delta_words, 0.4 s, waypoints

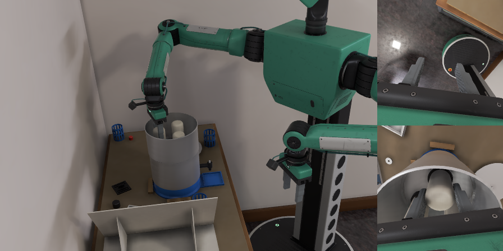R -178 854 1402, 0 100 0, -38 0 92, 48. L 274 842 981, 0 100 0, -33 0 94, 58. Base. Camera 1150, -3 51 86, 100 6 0

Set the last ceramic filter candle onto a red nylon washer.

R down 4 away 1 cw 54 close 10 L right 0 B500500500
